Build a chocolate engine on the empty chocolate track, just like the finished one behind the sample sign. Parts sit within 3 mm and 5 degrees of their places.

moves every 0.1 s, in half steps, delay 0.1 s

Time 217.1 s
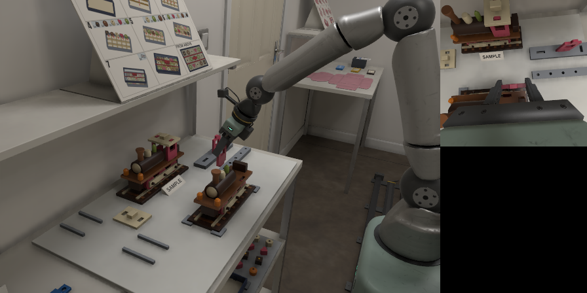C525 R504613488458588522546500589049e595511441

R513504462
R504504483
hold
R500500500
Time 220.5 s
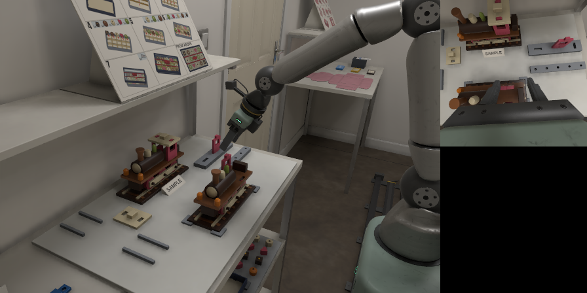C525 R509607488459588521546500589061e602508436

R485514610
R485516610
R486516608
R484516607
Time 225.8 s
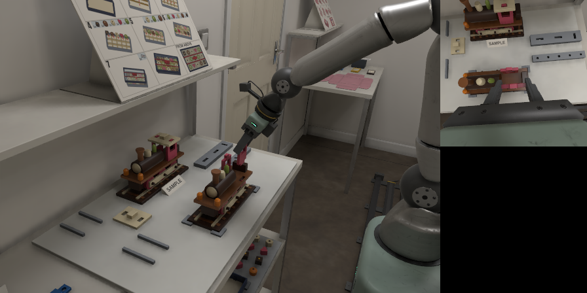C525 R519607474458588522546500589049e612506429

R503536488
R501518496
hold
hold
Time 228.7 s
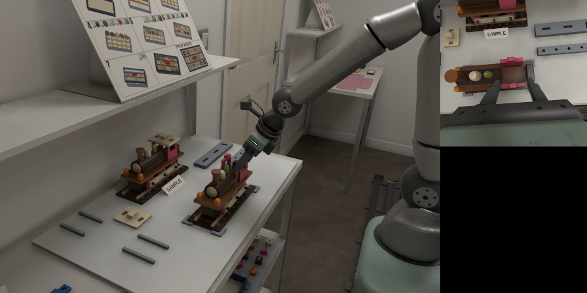C525 R520616472458588522546500589059e608506431

R510454492
R502448490
R470456480497500495500
R433470469496500491482
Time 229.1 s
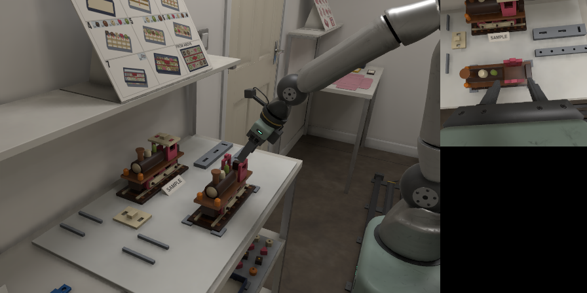C525 R521606470458588522546500589059e615505426

R412490466496500491500
R408506465496500493500
R405518466497500495500
R405524466497500495500
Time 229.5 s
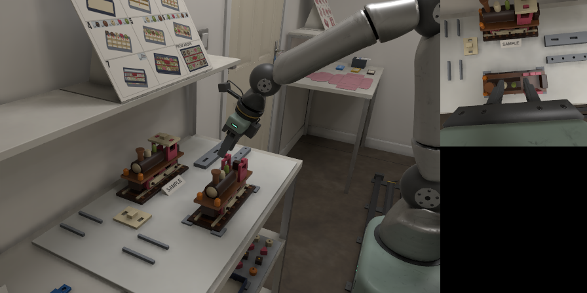C525 R504603463464591519546500589041e603507431

R407528467497500495500
R409532469497500495500e414538522
R411534468497500495500e413544518
R411538470e413550510
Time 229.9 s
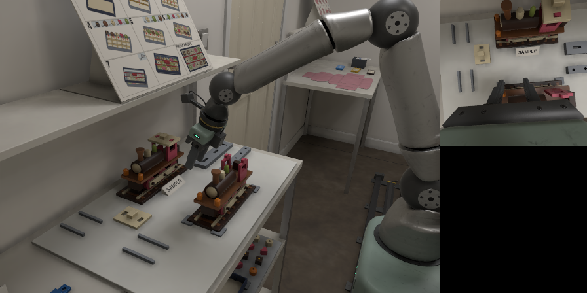C525 R484609456468593517546500589041e583515437

R411542468499500498500
R413546468497500495500
R416550471497500495500
R420554472497500495500
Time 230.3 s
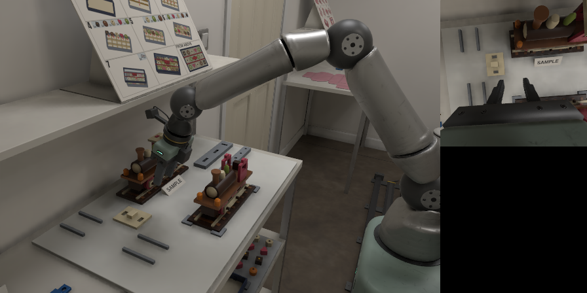C525 R464618449472595515547500588041e564527438

R432556477497500495500
R445554480497500495500
R464542487
R479528493498500500500
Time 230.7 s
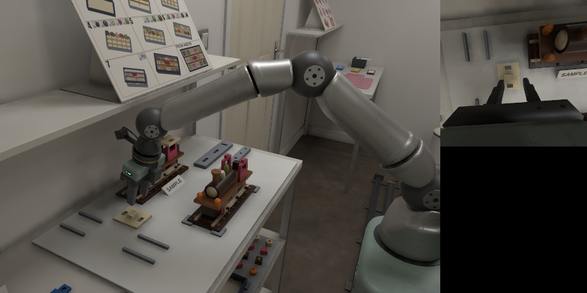C525 R449630444477596513547500588041e548543437

R492512498
hold
hold
hold
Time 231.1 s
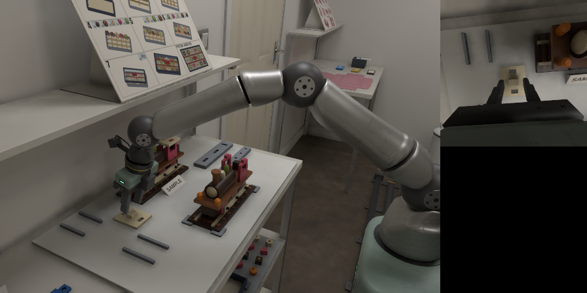C525 R446634443477597512547500588041e545547437

hold
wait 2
R500510500
R500522500
R498528500
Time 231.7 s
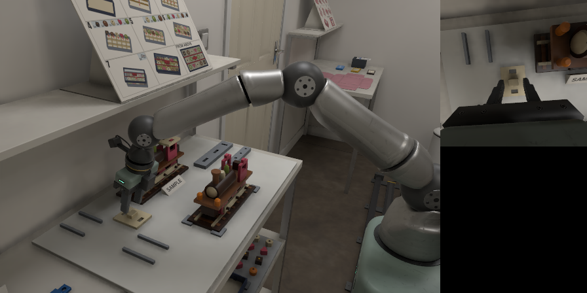C525 R446635443477597512547500588041e545547437

R498526500
R500520500
R500512500
hold
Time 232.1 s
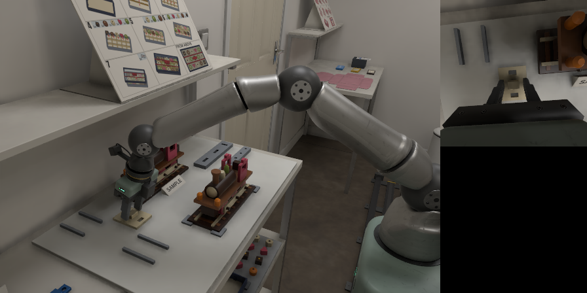C525 R446640443477597512547500588041e544549437

hold
R500500500500498500479
hold
R500500500
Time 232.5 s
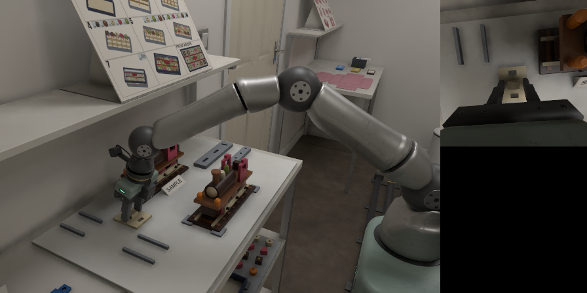C525 R446641443477597512546500589026e543550437

hold
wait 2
R500494500
R500484500
R504466501500502500500
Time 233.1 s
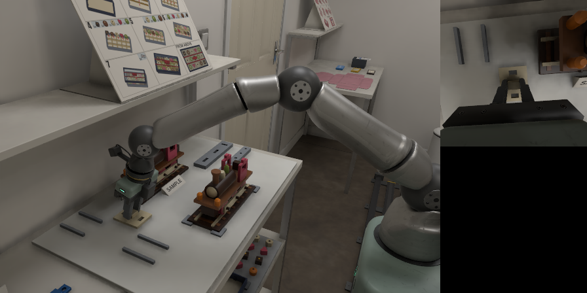C525 R446640443477597512546500589025e543550437

R512450503
R532436512500504498500
R552426523500506500500
R568426533498508500500
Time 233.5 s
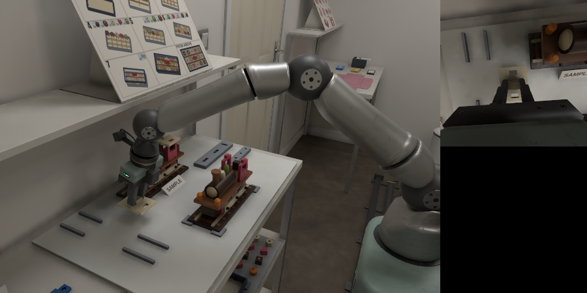C525 R451628445477597513548500588025e548543437

R575434537499508498500
R581442540499508498500
R584448543500506500500
R587456546500504500500
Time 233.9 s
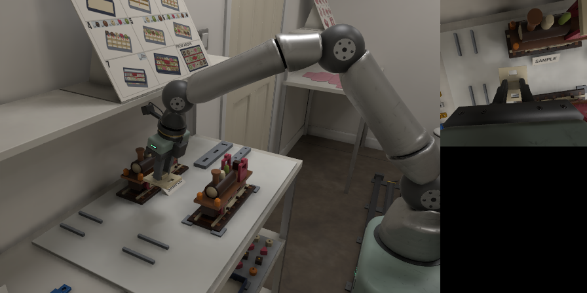C525 R468614453478597513553501585025e563528439

R589462547
R589468547
R591474547
R593482548
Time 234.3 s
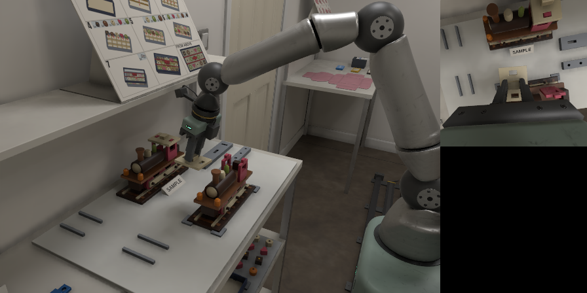C525 R487606463478597513554501584025e581516440

R594490546500496498500
R587498540500490498500
R576504533500490500500
R556508522500492500500
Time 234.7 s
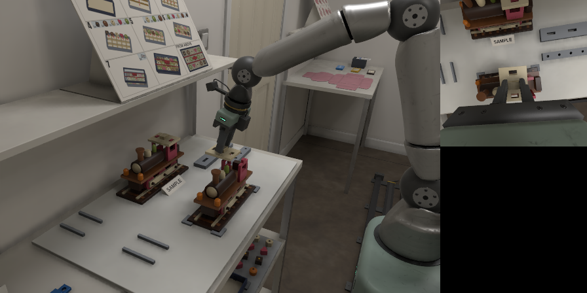C525 R505604472478597513551500586025e596510438

R534508511502492499500
R516506504
hold
hold
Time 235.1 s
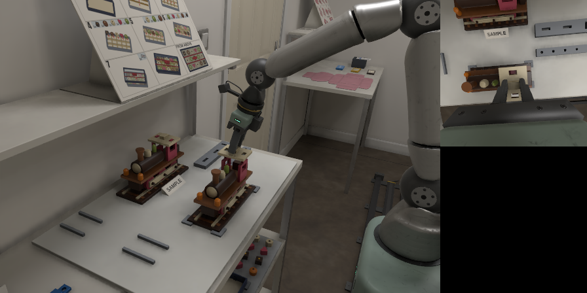C525 R514606475477597513546499589025e601508436

R500500500
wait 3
R500502500
R500504500498500500500
R500506500
R500508500
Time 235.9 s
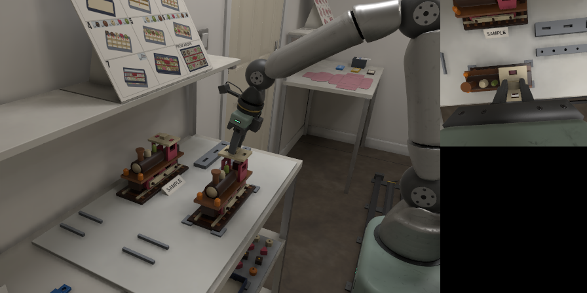C525 R514607475478597512546500589025e601508437

R502508500
R502508500
R500512500
R500514500
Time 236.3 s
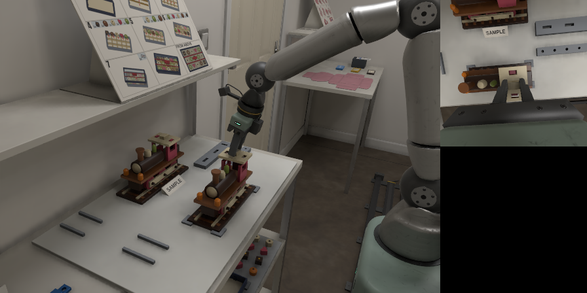C525 R514609475478597512546500589025e601509437

R500510500
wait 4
R500500500500500500510
R500500500500500500509
hold
hold
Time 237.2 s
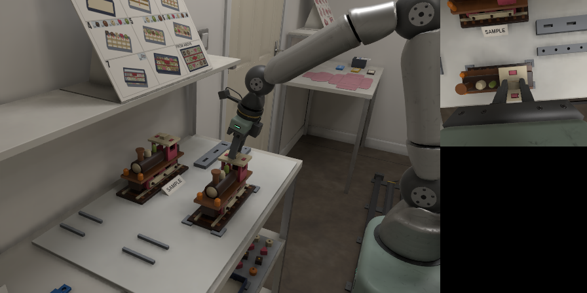C525 R514610475478597512546500589025e600509438

hold
hold
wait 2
R500494500
R502486499
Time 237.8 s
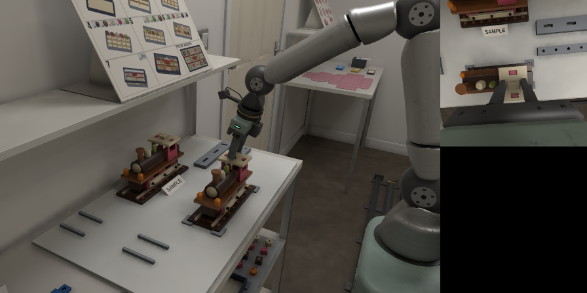C525 R514610475478597512546500589034e600509438

R505474497
R509460496498500500500
R521438489495500495500
R535424482495500488540
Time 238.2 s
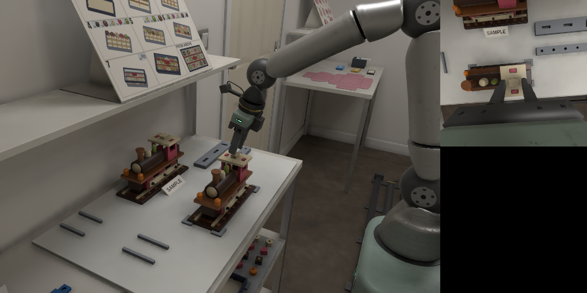C525 R515605475478597511547500588034e603508436

R540424479495500488540
R538434480495500488540
R528452486494500490516
R516470492496500493500
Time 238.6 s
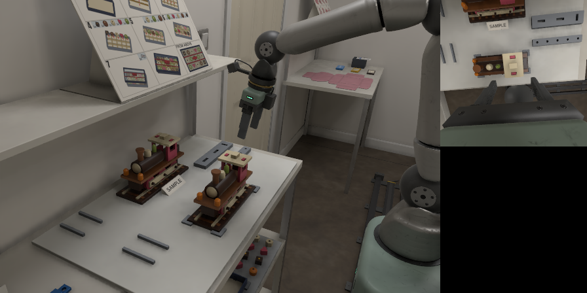C525 R523589470485599508547500588074e611506430

R509488496
hold
R500500500
hold
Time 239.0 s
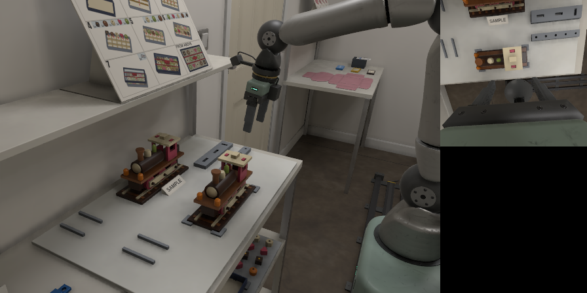C525 R525585469488599506547500588080e612506428

hold
hold
hold
hold
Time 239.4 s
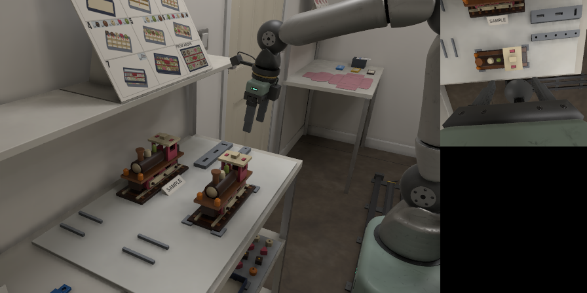C525 R525585469488599506547500588080e612506429

hold
hold
hold
hold
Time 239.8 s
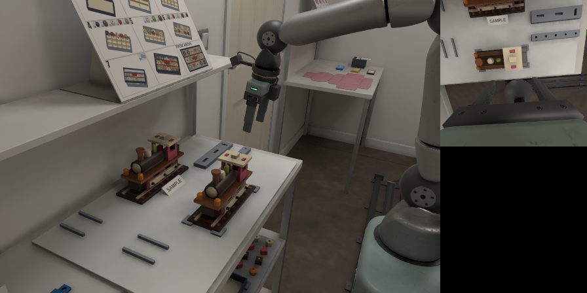C525 R525585469488599506547500588080e612506429

done
